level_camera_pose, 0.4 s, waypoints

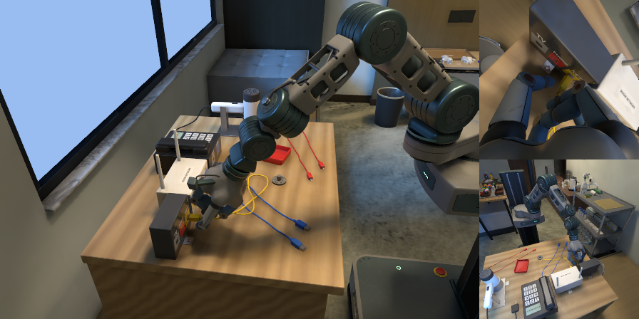R -106 592 672, -49 87 9, 18 0 98, 29, tips 0 -24 158, -16 0 127, 0 24 158, 23 0 96. Camera 638, -2 54 84, 100 3 0
R474648418451587509518500598029t500500500i500500500m500500500r500500500

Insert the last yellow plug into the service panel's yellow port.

R474648418451587509518500598018t500513500i496500496m500492501r501500502
